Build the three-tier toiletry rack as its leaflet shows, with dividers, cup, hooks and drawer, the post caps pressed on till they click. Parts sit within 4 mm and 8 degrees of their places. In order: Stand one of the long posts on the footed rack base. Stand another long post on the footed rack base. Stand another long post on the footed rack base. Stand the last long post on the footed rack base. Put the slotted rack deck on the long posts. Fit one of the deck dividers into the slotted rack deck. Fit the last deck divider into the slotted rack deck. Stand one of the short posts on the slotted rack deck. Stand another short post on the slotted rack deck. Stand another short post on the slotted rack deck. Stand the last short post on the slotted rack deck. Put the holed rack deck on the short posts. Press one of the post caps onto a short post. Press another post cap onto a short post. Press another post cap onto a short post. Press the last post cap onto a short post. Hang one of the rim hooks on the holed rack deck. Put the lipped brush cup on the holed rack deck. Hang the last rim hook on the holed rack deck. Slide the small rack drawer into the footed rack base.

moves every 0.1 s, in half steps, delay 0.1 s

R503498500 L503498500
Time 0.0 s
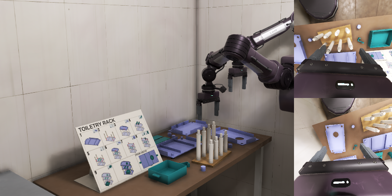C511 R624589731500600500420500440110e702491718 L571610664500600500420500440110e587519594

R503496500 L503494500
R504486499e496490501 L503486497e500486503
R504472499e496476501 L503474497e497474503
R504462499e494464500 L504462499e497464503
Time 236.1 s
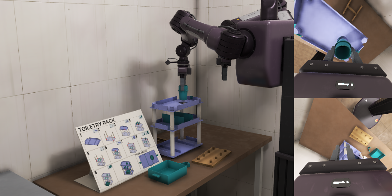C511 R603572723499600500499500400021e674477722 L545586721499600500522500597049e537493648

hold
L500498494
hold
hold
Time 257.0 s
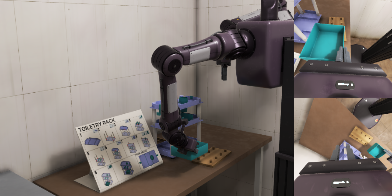C511 R603572723500600500499500400021e674477722 L554639630554558560575499433003e514527555

L557490591491472505500
L548496596488458508500
L543500596487446506500
L533502591488436505500
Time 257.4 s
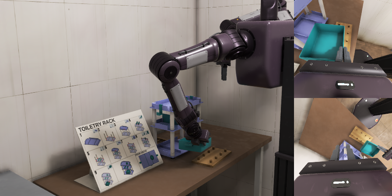C511 R603572723500600500499500400021e674477722 L565639652532566568591498459003e512536564

L526504584490432506500
L522506579495430507500
L521506575500428506500
L523508571504428507500
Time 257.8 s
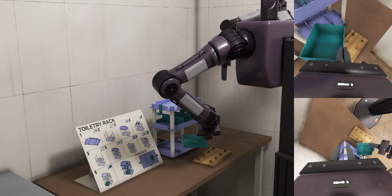C511 R603572723500600500499500400021e674477722 L569640670492570571599500512003e518558580

L524508569508432509500
L533510570511438506500e633612599
L538512570514444506500e661596579
L540516548512456508500e657572548
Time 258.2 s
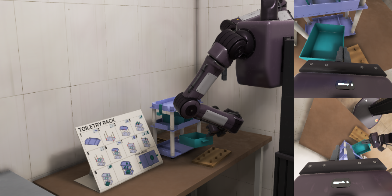C511 R603572723500600500499500400021e674477722 L575642684460566564586501552003e537578596

L541518519509468508500e646550504
L529526493508476506500e616532480
L513534478507482505500e582516478
L495532488504488504500e550508485
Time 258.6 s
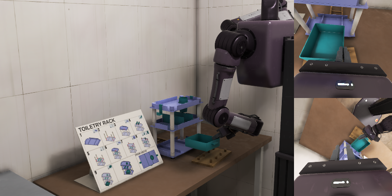C511 R603572723499600500499500400021e674477722 L583648687442559556570500572003e571590599

L483524507e526504493
L484514512e510502496
hold
hold
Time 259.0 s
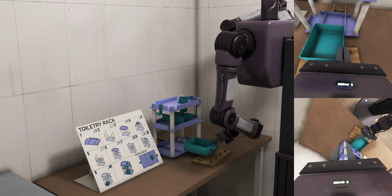C511 R603572723500600500499500400021e674477722 L580652689440558555568500573003e575591597

hold
hold
hold
hold
L499498499
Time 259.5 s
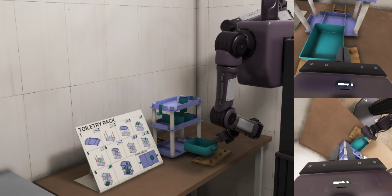C511 R603572723499600500499500400021e674477722 L580652689441558555568500573003e575591597

hold
L497496497
hold
hold
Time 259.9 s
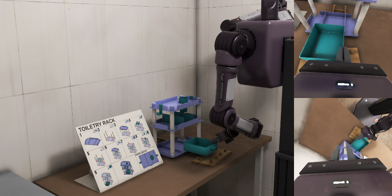C511 R603572723499600500499500400021e674477722 L580652689441558555568500573003e574591597

L487498509501498501500
L475498520
L470496524501500501500
L469496525
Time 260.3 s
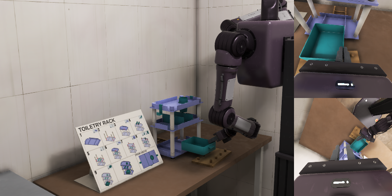C511 R603572723499600500499500400021e674477722 L576652692440558555568500574003e574591598

L470498524
L470498524
L470498524
L472498522
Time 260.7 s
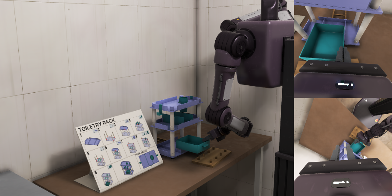C511 R603572723499600500499500400021e674477722 L569652699440557555568500574003e570590601

L470496524
L470498524
L470498524
L470498524
